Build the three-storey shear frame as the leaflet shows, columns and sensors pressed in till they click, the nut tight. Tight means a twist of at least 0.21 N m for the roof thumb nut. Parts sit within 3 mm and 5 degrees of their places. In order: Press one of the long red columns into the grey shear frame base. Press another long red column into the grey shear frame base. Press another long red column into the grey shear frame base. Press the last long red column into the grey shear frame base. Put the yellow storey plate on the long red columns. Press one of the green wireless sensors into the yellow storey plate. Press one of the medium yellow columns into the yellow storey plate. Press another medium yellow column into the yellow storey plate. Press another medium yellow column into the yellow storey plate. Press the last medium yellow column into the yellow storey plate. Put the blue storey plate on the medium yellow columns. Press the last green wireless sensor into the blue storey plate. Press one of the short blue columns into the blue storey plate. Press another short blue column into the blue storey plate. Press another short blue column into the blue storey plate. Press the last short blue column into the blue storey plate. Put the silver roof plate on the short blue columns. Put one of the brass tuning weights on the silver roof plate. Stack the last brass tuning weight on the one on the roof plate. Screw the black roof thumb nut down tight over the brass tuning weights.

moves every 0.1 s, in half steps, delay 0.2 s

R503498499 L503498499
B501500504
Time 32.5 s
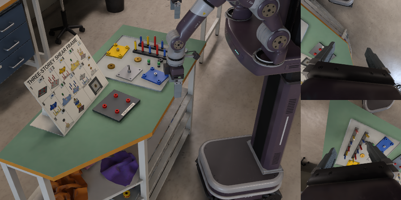C541 R530753733501600500516500401094e568643707 L521751567500600500517500401094e569644579

B504499513
B508499526
B512498539
B515498551
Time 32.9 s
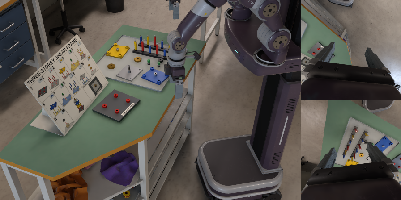C541 R527753731500600500518500402094e566643706 L522751565500600500519500402094e569644578

B518498561
B520498568
B522498574
B523498577
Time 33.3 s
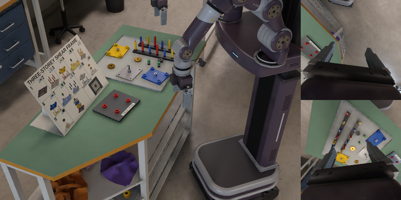C541 R506753714501600500534500406094e551643697 L528751549500600500534500406094e572644570

B523497577
B522497575
B520498570
B518498562
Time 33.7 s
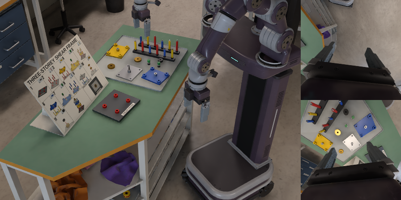C541 R483753684501600500554500416094e531643678 L541751528500600500555500416094e580644559

B516498554
B513498542
B509499529
B504499516
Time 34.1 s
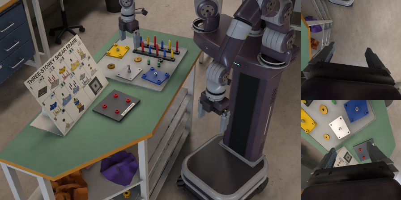C541 R470753657501600500568500427094e517643659 L555751514500600500568500427094e588644551

hold
hold
hold
hold
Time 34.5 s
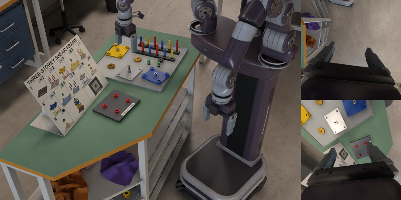C541 R468753651501600500571500429094e514643652 L558751512500600500571500430094e591644549

hold
R511500517500508500460
R522504538499516502460
R534514559499526502462
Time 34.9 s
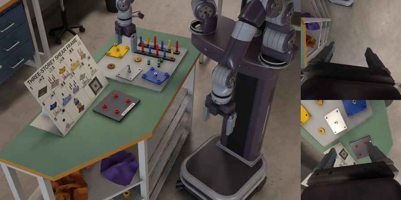C541 R468753651501600500570500429091e514643653 L558751512500600500571500430094e590644549

R541526575500532500500
R542530582502536501500
R546534583502538501500
R548534584502538501500
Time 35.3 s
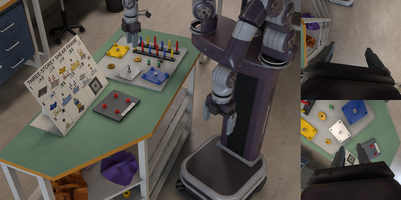C541 R475757665500600499555500416038e516643658 L558751512500600500571500430094e590644549

R548532584503538499500
R548532584503538499500
R545532585502538501500
R547534586502538501500
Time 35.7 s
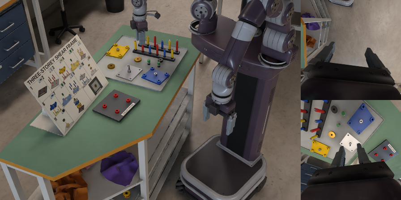C541 R485764682500600500529500404038e517646668 L558751512500600500571500430094e590644549

R547534586503538499500
R547532586503538499500
R548532584503538499500
R546530579503536499500
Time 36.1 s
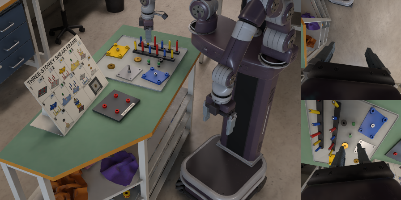C541 R495772699500600499502499400038e518650680 L558751512500600500571500430094e590644549

R540528570503532499500
R529520553502524501500
R522512538502516501500
R512504519503508499500
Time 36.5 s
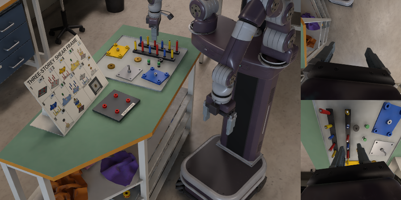C541 R503778714500600499477499403038e521656692 L558751512500600500571500430094e590644549

hold
hold
R503500499500500500500
hold
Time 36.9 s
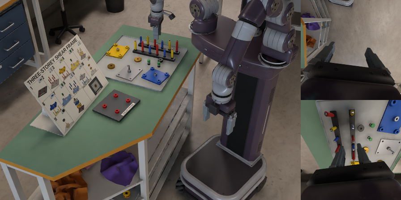C541 R505779718500600500472500404038e522658696 L558751512500600500571500430094e590644549

R502498501
hold
hold
hold
hold
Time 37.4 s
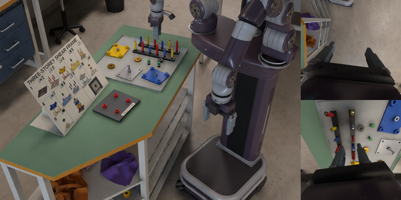C541 R505779718500600500472500404038e522658696 L558751512500600500571500430094e590644549

R503498499
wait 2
R501516492
R500534487
R499552487
R499560491
R501556496
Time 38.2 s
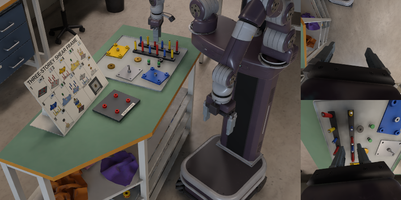C541 R505783716501600500472500404038e521661697 L558751512500600500571500430094e590644549

R503544499
R503530499
R503518499
R503508499
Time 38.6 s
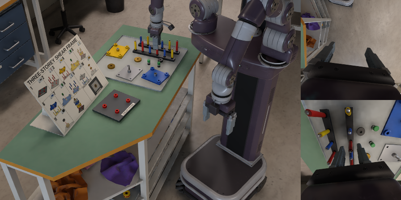C541 R505795715501600500472500404038e517670700 L558751512500600500571500430094e590644549

hold
hold
R503496499500500500462
hold
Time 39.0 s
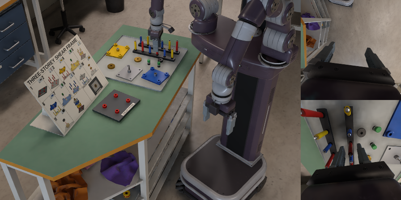C541 R505797715500600500472500404038e516673701 L558751512500600500571500430094e590644549

R502498501
hold
hold
hold
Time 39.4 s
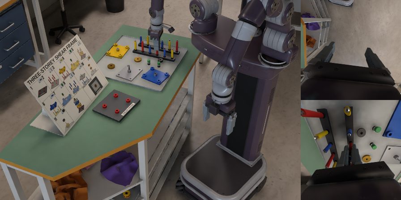C541 R505797715501600500472500404011e516672701 L558751512500600500571500430094e590644549

R501474496
R498452489
R485450458
R472460426
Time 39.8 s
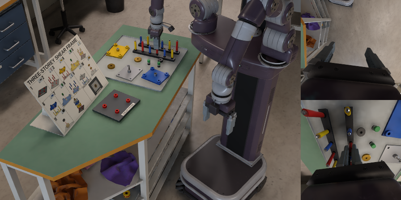C541 R505794715500600500472500404011e517671700 L558751512500600500571500430094e590644549

R464474406
R461488398
R458494393497498501500
R461496392
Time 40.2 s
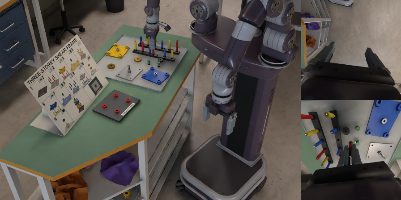C541 R498787700501600501472501404011e514663689 L558751512500600500571500430094e590644549

R462498394
R460500394
R460500394
R461498392
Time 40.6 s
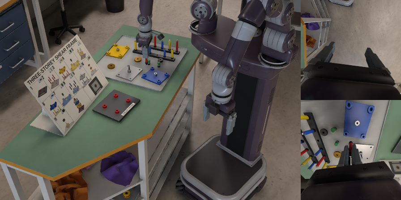C541 R489786678501600501473501404011e506661673 L558751512500600500571500430094e590644549

R461498392
R460498394
R462498394
R460498394
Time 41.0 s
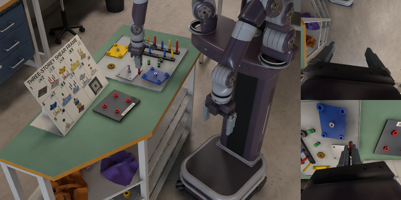C541 R480786656501600501473502404011e501662657 L558751512500600500571500430094e590644549

R462498394
R462498394497498501500
R460498394
R460498394
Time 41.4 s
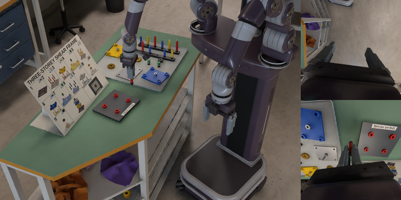C541 R471786635501600501473502404011e499665642 L558751512500600500571500430094e590644549

R460498394
R463498397
R465498404
R469498416
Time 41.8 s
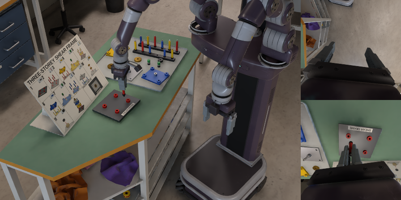C541 R462786613501600501474502404011e497670629 L558751512500600500571500430094e590644550

R477498434
R484498456
R491498478
hold
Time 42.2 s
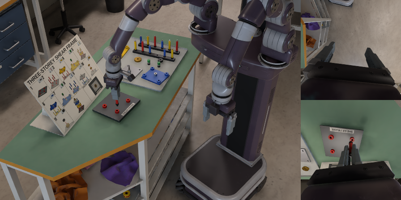C541 R456786597500600501474501404011e496676620 L558751512500600500571500430094e590644550

hold
hold
hold
hold
hold
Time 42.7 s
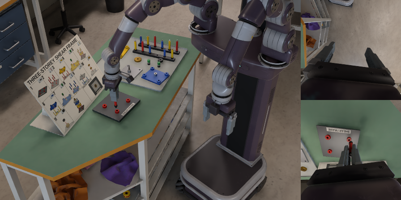C541 R455786595500600501474501404011e496678618 L558751512500600500571500430094e590644550

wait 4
R504514508
R506528513
R504530512
R502522507
R501520503
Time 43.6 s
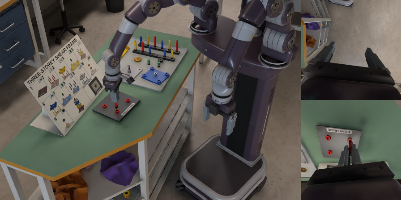C541 R455790597500600501474501404011e495680619 L558751512500600500571500430094e590644550

R502518501
R502510501
hold
hold
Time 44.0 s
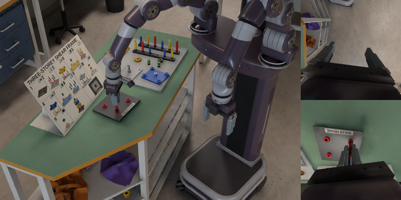C541 R455795597500600501474501404011e494683618 L558751512500600500571500430094e590644550

hold
hold
R502512501
R502520501
R504522501
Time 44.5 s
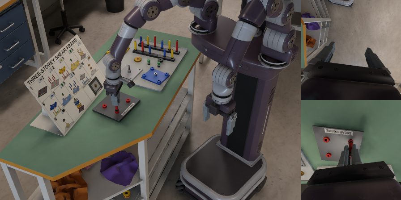C541 R455795597500600501474501404011e494684618 L558751512500600500571500430094e590644549

R503518499
R503512499
R502504501
R502496501
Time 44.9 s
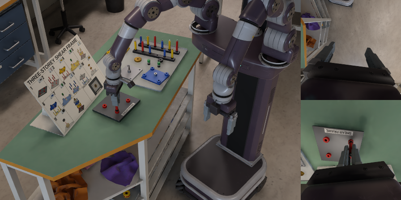C541 R455795597500600501474501404011e494685618 L559751512500600500571500430094e590644549

R503490499
hold
hold
hold
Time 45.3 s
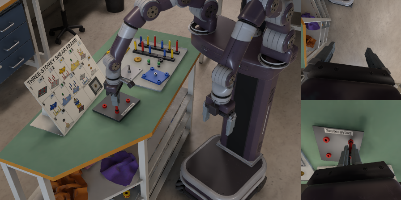C541 R455795597500600501474501404011e494684618 L558751512500600500571500430094e590644549

R503490499
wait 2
R503492499
R502496501498500499527
hold
R503498499500500500500
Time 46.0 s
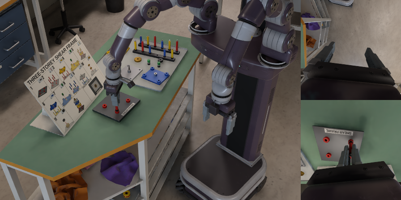C541 R455795597500600501474501404011e494683618 L558751512500600500571500430094e591644550

hold
R502500501
hold
hold
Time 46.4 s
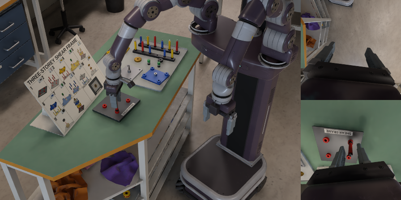C541 R455795597500600500474500403038e494684618 L558751512500600500571500430094e590644549

hold
R504472501
R504448506
R508436531
R514442561
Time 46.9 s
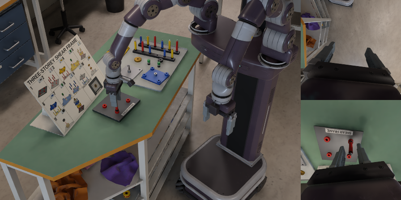C541 R455791597500600500474500403038e495682619 L558751512500600500571500430094e590644550

R519464588
R523486606
R524500613
R524502613
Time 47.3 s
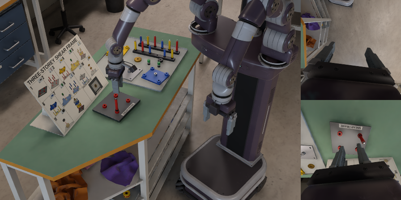C541 R459782611500600500474500403038e497670626 L558751512500600500571500430094e590644549

R526502616
R526500614
R526500614
R526500614
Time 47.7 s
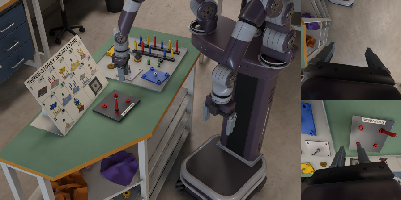C541 R464782635500600499474499403038e498665640 L558751512500600500571500430094e590644549

R524500613
R524500613
R526500614
R528500615
